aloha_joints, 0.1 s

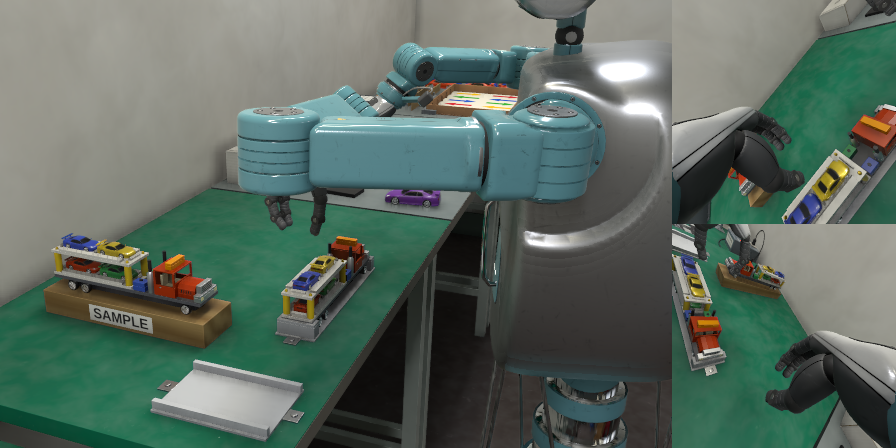R joints 84 73 -72 125 73 -61 25, 469 -254 169, 0 1 -100, 87 50 0, 31, tips 15 24 124, 23 70 126, 6 70 126. L joints 101 27 -95 120 53 -81 84, 474 38 150, -1 0 -100, -98 22 1, 45, tips 15 -17 124, 24 -77 126, 7 -77 126. Torso joints 264. Base. Camera 7 1089 589, 33 -87 -36, -93 -36 1
[1.758, 0.477, -1.653, 2.086, 0.918, -1.406, 1.468, 0.46, 0.015, -0.017, 0.124, 0.024, -0.077, 0.126, 0.007, -0.077, 0.126, 1.460, 1.266, -1.255, 2.184, 1.280, -1.063, 0.440, 0.32, 0.015, 0.024, 0.124, 0.023, 0.070, 0.126, 0.006, 0.070, 0.126, 0.264, 0.000, 0.000, 0.000]

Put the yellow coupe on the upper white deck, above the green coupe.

[1.767, 0.582, -1.627, 1.902, 1.084, -1.105, 0.934, 0.48, 0.015, -0.017, 0.124, 0.024, -0.076, 0.126, 0.007, -0.077, 0.126, 1.460, 1.267, -1.255, 2.184, 1.281, -1.064, 0.439, 0.32, 0.015, 0.024, 0.124, 0.023, 0.070, 0.126, 0.006, 0.070, 0.126, 0.264, 0.000, 0.000, 0.000]
